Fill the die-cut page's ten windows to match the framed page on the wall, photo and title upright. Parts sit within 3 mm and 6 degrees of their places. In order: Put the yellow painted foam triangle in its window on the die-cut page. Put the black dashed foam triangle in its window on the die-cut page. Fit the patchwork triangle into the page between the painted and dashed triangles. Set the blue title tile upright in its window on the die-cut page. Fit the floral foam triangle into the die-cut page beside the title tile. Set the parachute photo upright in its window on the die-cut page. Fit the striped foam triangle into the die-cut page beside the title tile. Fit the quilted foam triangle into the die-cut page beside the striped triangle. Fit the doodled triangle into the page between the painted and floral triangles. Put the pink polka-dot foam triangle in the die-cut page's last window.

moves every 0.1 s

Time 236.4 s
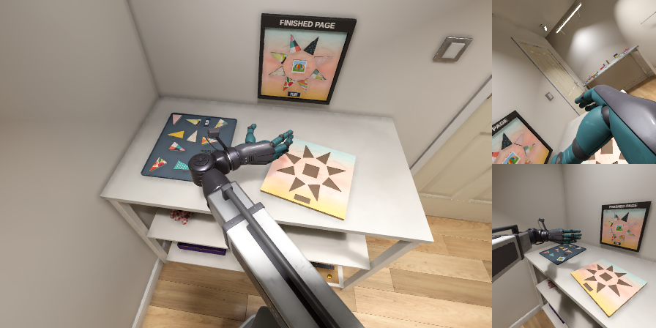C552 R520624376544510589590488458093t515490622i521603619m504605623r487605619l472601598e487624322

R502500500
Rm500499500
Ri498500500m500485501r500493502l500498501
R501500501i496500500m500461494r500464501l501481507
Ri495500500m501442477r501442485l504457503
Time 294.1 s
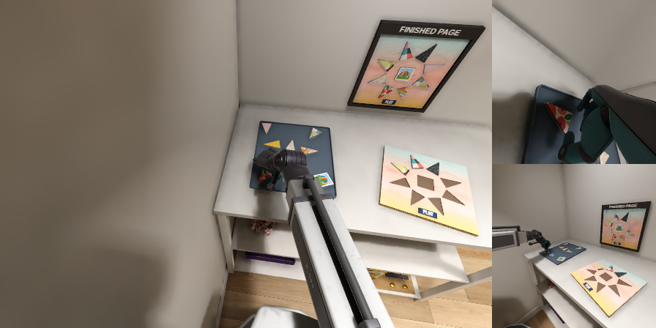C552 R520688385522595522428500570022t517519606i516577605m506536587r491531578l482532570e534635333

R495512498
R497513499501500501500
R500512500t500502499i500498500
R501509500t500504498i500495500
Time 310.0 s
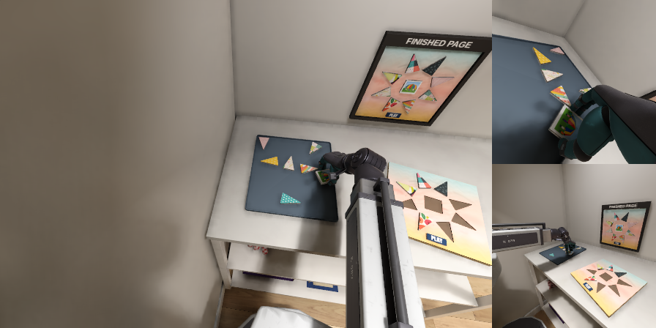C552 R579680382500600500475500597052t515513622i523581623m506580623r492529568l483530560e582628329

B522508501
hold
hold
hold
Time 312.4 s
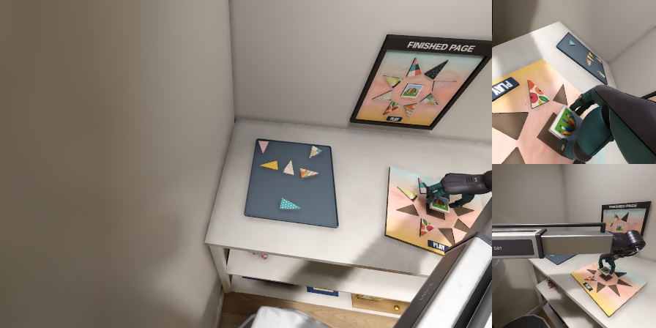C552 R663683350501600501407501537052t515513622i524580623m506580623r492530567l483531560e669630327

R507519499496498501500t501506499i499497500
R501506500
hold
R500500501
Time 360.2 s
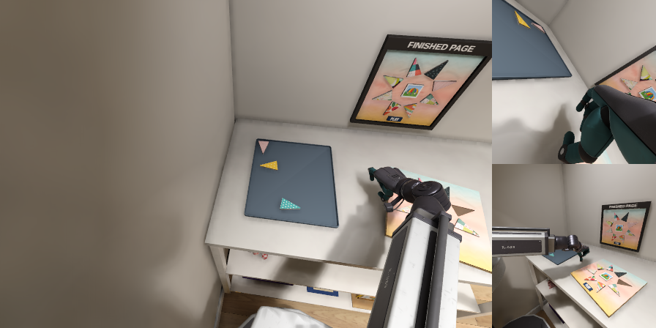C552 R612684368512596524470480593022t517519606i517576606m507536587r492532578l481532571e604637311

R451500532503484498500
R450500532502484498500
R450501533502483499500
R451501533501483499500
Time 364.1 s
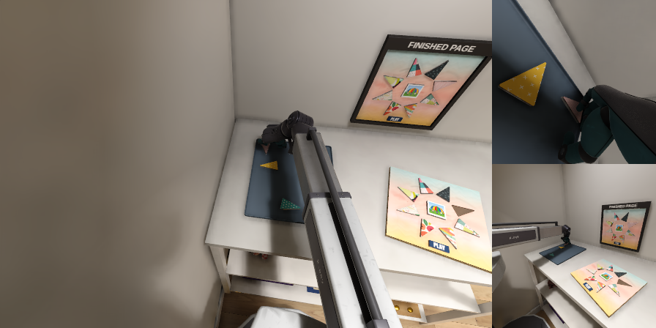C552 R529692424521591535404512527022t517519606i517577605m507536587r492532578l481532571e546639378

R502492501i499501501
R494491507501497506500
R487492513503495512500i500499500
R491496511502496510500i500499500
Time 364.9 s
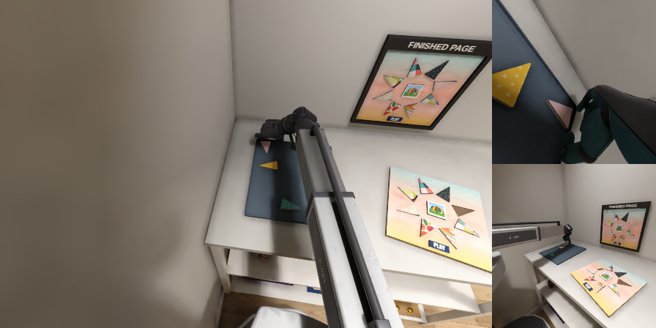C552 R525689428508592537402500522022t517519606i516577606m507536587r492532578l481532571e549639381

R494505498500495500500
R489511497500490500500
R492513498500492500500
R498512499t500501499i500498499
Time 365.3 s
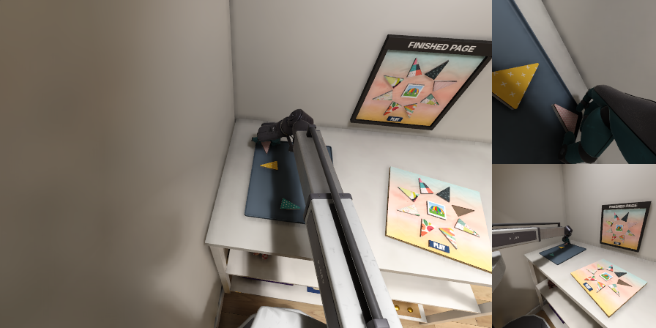C552 R522693427505592538401500512022t517519606i516577606m507536587r492532578l481532571e547642383

R501509499t501504498i501495499
R501506500t500504498
Rt500505499i500495500
Rt500505500i500496501
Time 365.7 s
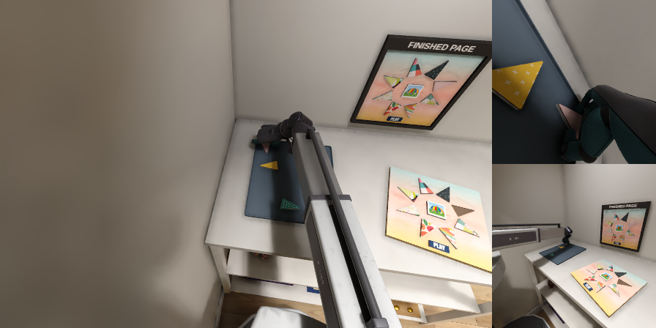C552 R522695427505592538401500512015t517524604i517572605m507536587r492532578l481532571e547644383

Ri500496501
Rt500499500i500500501
Rt500500499i500498499m500500499r500499498l501500499
R502501500t500503498i501495498m500498496r500499496l501499496
R502500500t500505498i501494498l502499496
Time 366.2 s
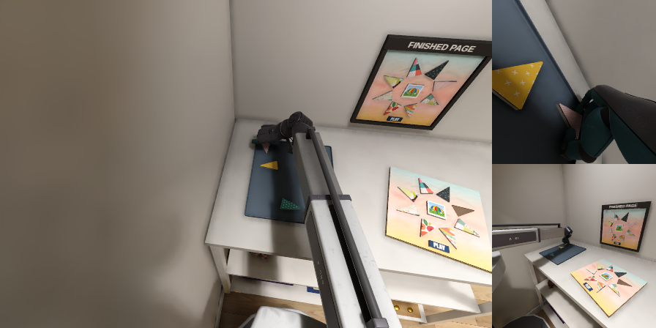C552 R522695427504592538401500512014t517525604i517571605m507536586r492531577l482532569e547644383

R502498501m500498496r500499496l502499496
R501496501m500498496r500499496l502500496
R501492500t500502499i500498500m500498496r500499496l501499496
R501485500m500499496r500499496
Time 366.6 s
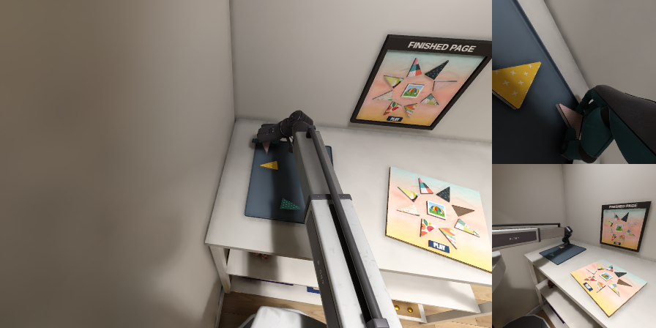C552 R522693427505592538401500512012t517525604i517570604m507533580r492530573l483531564e547643383

R501481500r500499496l500500499
R501487499m500501498r500500497
R501495500l500501501
hold
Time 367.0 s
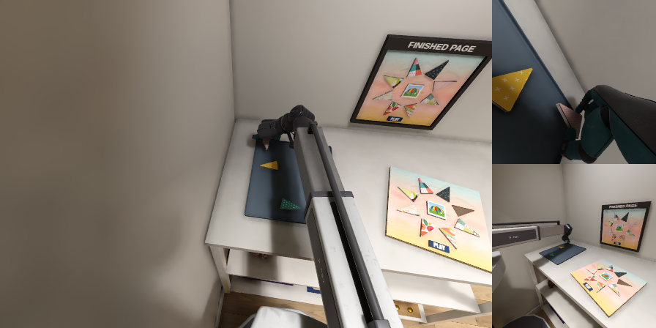C552 R522688426505592538401500512012t517525604i517571605m507533577r492529570l483531562e547638383

hold
R518501489500491501500
R534503479499482502500
R535509479499482503500m500500501
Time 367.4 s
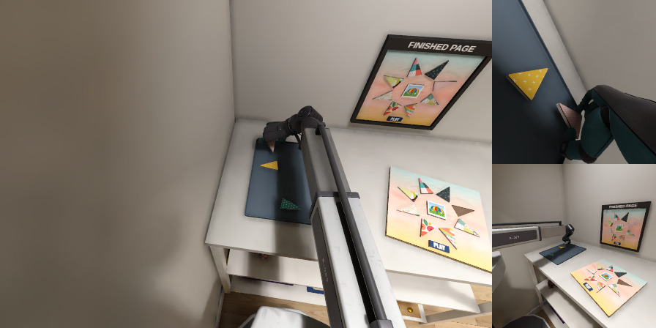C552 R529689422499592538400499499012t517525604i517571605m507533577r492530570l483531562e556639382

R527515484499487502500t501503500i501496499m500500499l501500500
R515514491499493501500t501503499m500500498r500500497l501500499
R506510497t501504499i501495498m500500497r500500496l501500498
R502505500i500497499m500499496r500499496l501500498
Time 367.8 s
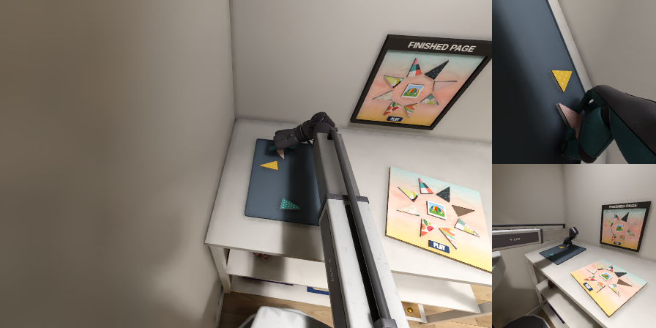C552 R535694418492593537401497486012t518525604i518570605m507533576r492530569l483531561e563644382

R501503500t500502499i500498499m500500498r500500498
Rt500501500i500499500m500500501r500500501l500500501
R501500500500499500500t500499500i500501500
R501500500
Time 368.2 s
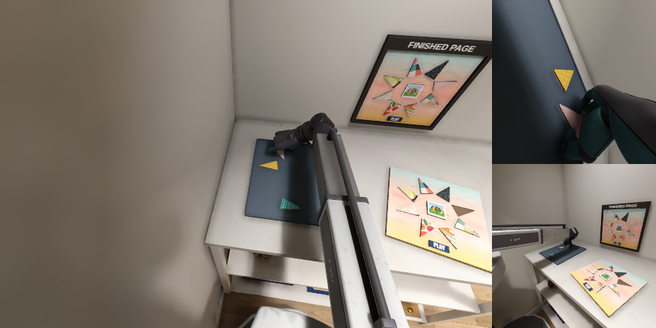C552 R535695418492593537401497486012t517525604i517571605m507533574r492529568l483531560e563645382

Rt500498500i500501500m500500501
Ri500501500
Rt500497501i500504500
Rt499496502i499505500m500501504r500501503l500500502
Rm500502507r499501506l499501504
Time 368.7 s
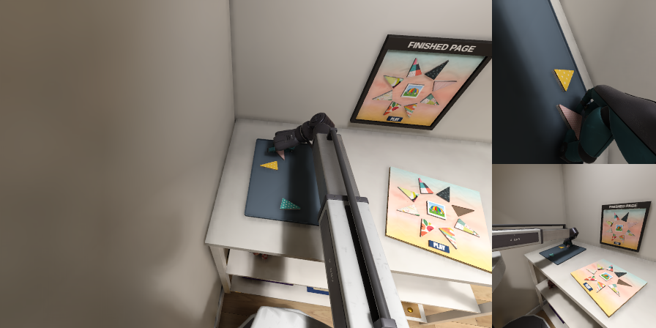C552 R535695418492593537401497485017t517522605i517575605m507533576r492530569l483531561e563645382

Rt499497501m500502508r499501507l500501507
Rm499502507r499501506l500501507
R501496500
R501492500t500498500
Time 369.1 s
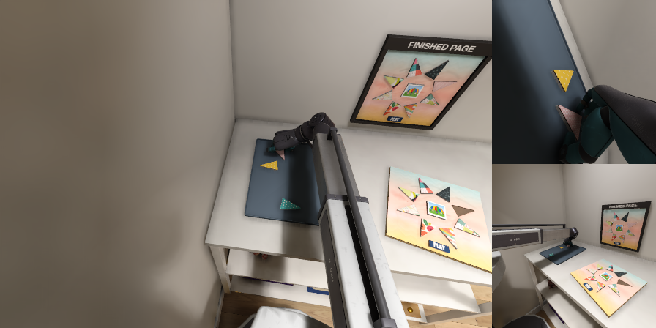C552 R535694418492593537401497486022t516519606i516577605m506535585r491531577l482532568e563644382

R501487500t500499500m500501501l500501502
R501485500t500501500m500501501
R501490500t500501500
hold
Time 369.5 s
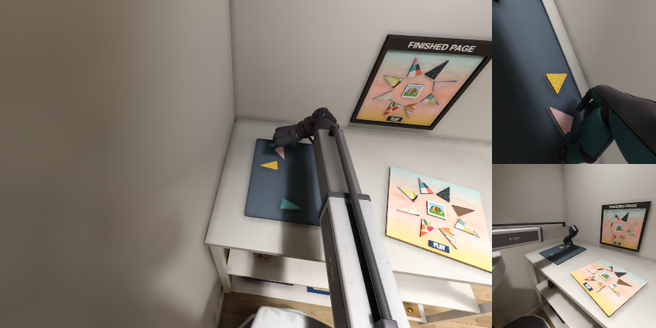C552 R535689418492593537401497485022t516519606i516577605m506536586r491531578l482533569e563640382

Rl500500501
hold
R501499500500502501500t500499500
R501498500497511502500l500500501
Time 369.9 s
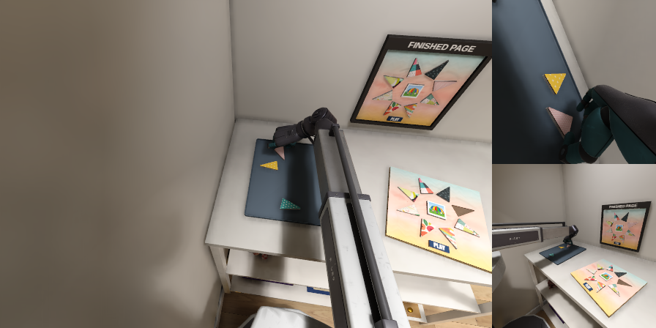C552 R535689418492593537401497487022t516519606i516577605m506536586r491531578l482532570e564640382

R501498500494520504500
R501499499495523506500
R501499499497524506500
R501499499499525507500
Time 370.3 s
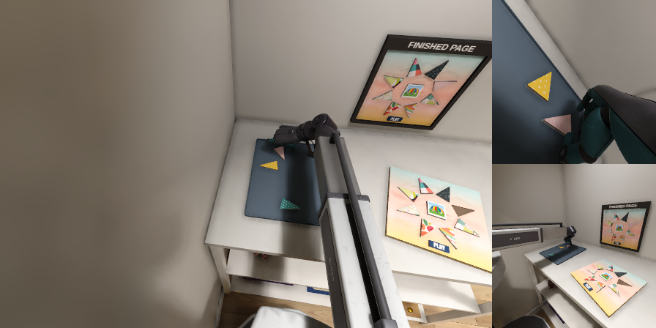C552 R536689417496595532403489520023t516519606i516577605m506536586r491531578l482532570e563640375

R500500499500524507500
R500500499501524508500
R501499499502524508500
R501499498502524508500
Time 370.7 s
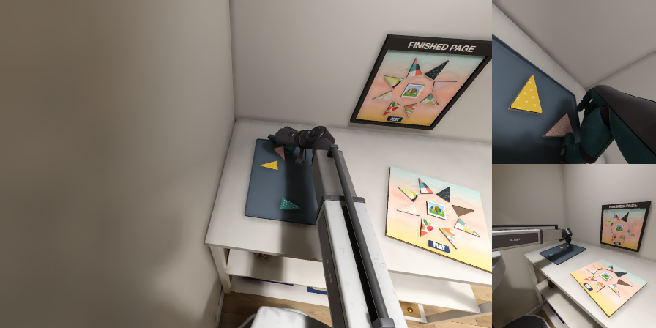C552 R535689417497594534422477558023t516519606i516577605m506536586r491531578l482532570e559643364

R500500498502524508500
R501500499501524509500
R501500499500523509500
R500500499499523508500
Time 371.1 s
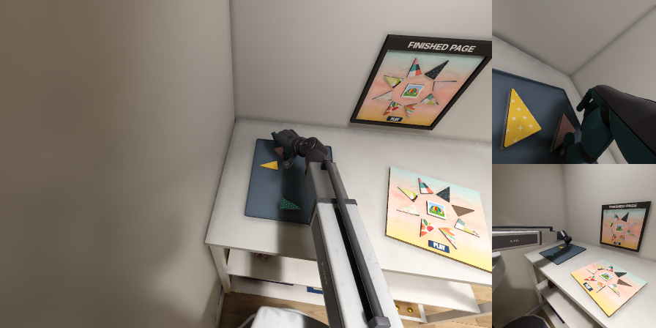C552 R535689417497594535451468581023t516519606i516577605m506536586r491531578l482532570e554646355

R500501499499524508500
R500501499499524508500
R501500499499524509500
R500499499500524509500
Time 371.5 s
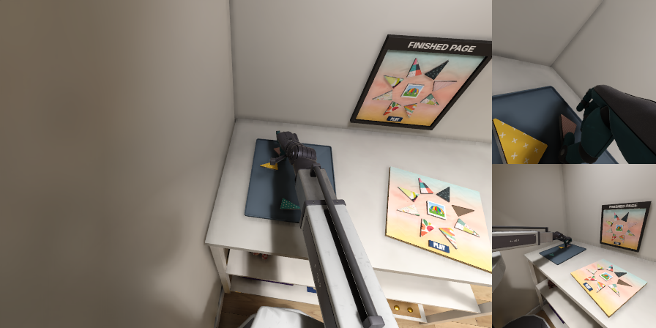C552 R535689416497594535488465593023t516519606i516577605m506536586r491531578l482532570e546647349

R500500499500524508500
R500500499499524508500
R500500499498524509500
R501499500496524507500
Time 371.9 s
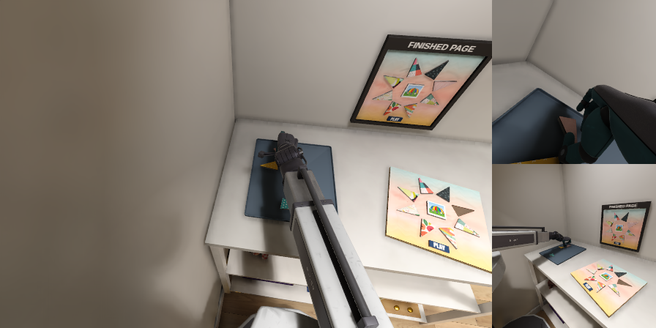C552 R534689415497594534526468591023t516519606i516577605m506536586r491531578l482532570e536647348

R501499500493524505500
R501499500490523504500
R501500500487522502500
R501500500485522500500
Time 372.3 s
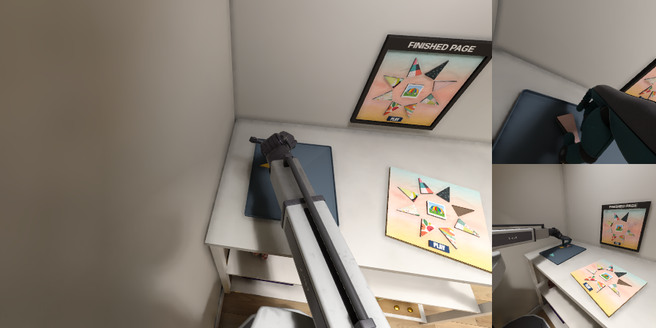C552 R535689415501598522553481582023t516519606i516577605m506536586r491531578l482532570e527642355

R500500499484521499500
R500499500483520497500
R500499500482519495500
R500500500482519494500
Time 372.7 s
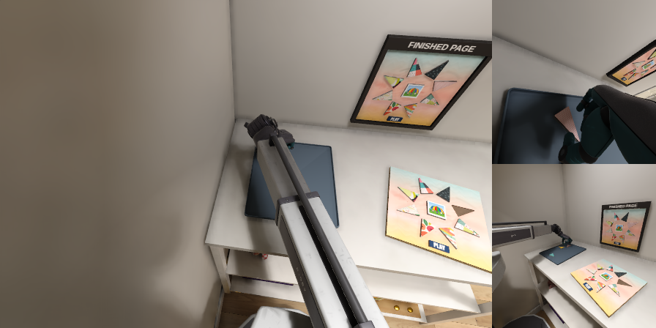C552 R535689414509599494578497562023t516519606i516577605m506536586r491531578l482532570e517637370

R499500500482518493500
R500499500482517492500
R500499500482515492500
R500500500488509495500
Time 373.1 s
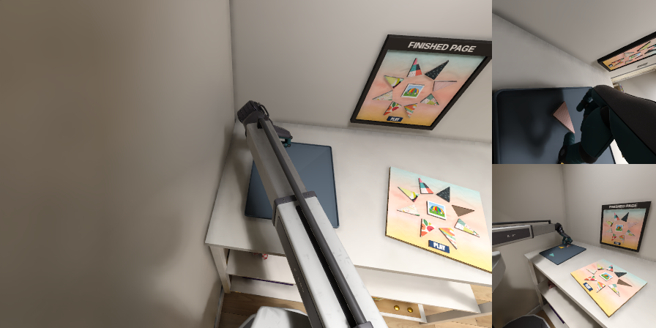C552 R534688413515593468590500543023t516519606i516577605m506536586r491531578l482532570e509638388

R500500500
hold
hold
hold
hold
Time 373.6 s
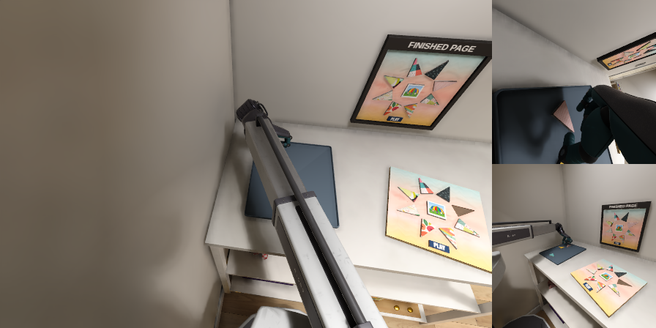C552 R534688413516593466591500542023t516519606i516577605m506536586r491531578l482532570e508638391

R506508504
R509515507500499500500
R507515506
R503511502500499500500t500502499i500499500
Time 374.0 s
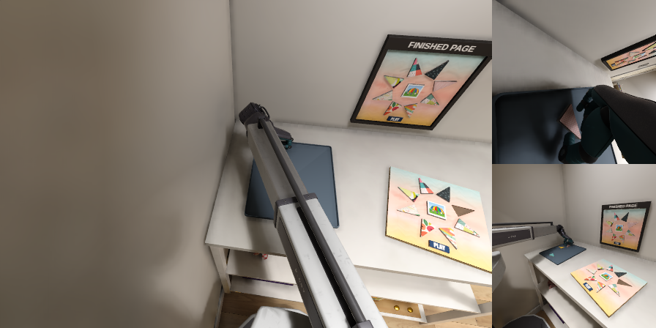C552 R537694415516593466590500543023t516519606i516577605m506536586r491531578l482532570e510643393

R501508500t501504498i501495500
R501506500t501504498
Rt501504499i501495500
Rt501505500
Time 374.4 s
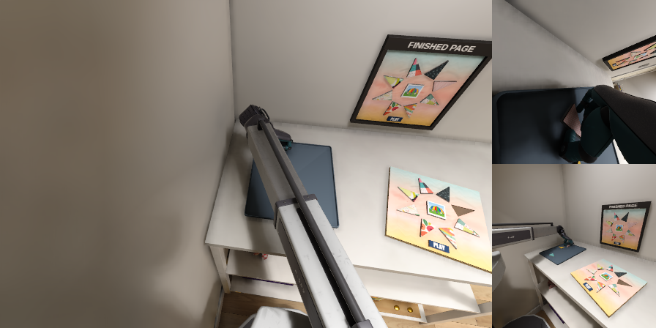C552 R537695415517592466590500543017t517523604i517574605m506536586r491531578l482532570e510645393

Ri500496501
Rt500503500i500496501
hold
R500502499t499498500i500499500
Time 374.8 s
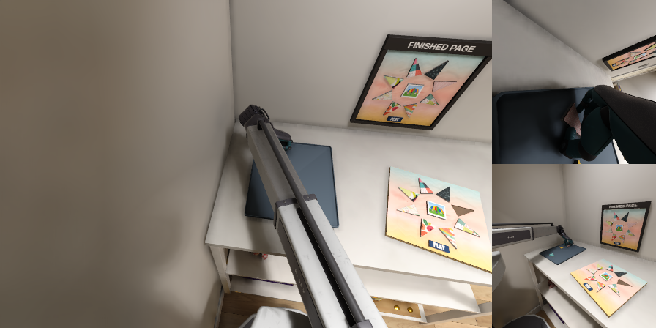C552 R537695415517593466590499543013t517526604i517572605m506536586r491531578l482532570e510645393

R500501499t500500499i501497499m500499499r500500498l501500499
R500500500t500503498i501494498m500498496r500499496l501499496
R501497500t501505498i501493498l502499496
R501493500m500498496r500499496l502499496
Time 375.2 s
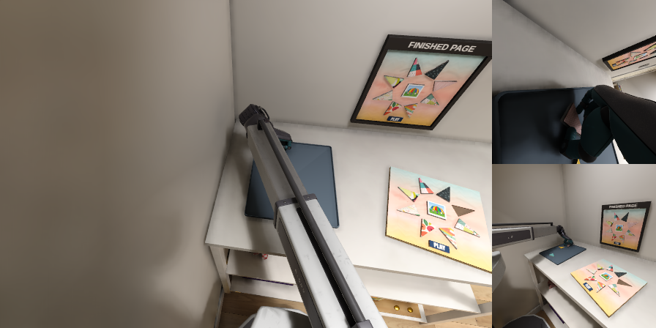C552 R537694415516592466590500543011t517526604i517570605m506534583r491530575l483531566e510644393

R501485500t501505499m501498496r500499496l502500496
R501481500t500505499m501499496r500499496l501499496
R501487500m500499496r500499496l501499496
R501495500t500505498i501495499m500499496r500499496l500499496
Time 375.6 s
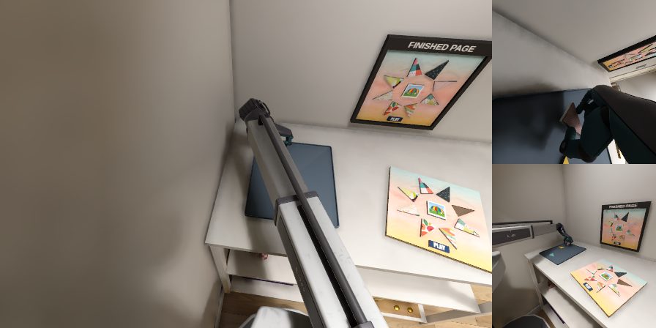C552 R537689415516593466590500543010t518526604i517569605m507533578r492529571l484530561e510639393

Rm500499496r500499496
Rm500499496r500499496l500500498
R503498499501500500500m500499496r500499496l500501498
R513488495506497502500
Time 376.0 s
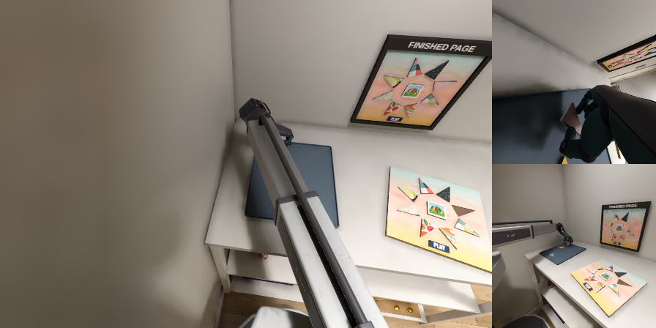C552 R538688415516593467590500544009t518526604i518569605m507532573r492528567l483530558e511638392

R524480490512494504500m500500497r500500497
R534485484517492505500
R542495481521490505500
R547500479522488504500m500501498r500501497
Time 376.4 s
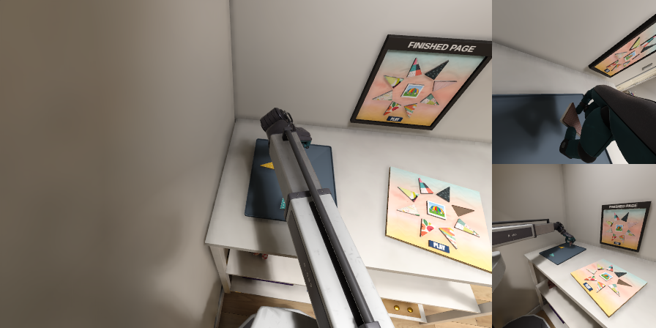C552 R553683409512599496584493555009t518526604i518569605m507532571r492528566l483531557e526633372

R549501478522488503500
R552501476521487502500
R555501475519486501500
R557500475514487499500
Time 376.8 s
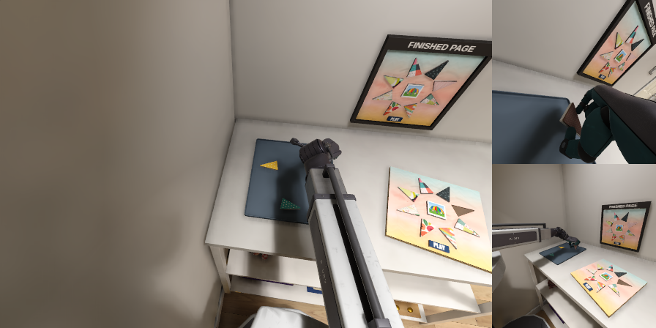C552 R576683399507596526572477566010t518526604i518569605m507532569r492529564l483531557e551638344

R557501475508488496500
R557501475503488494500
R557501475500488493500
R558500475498489493500
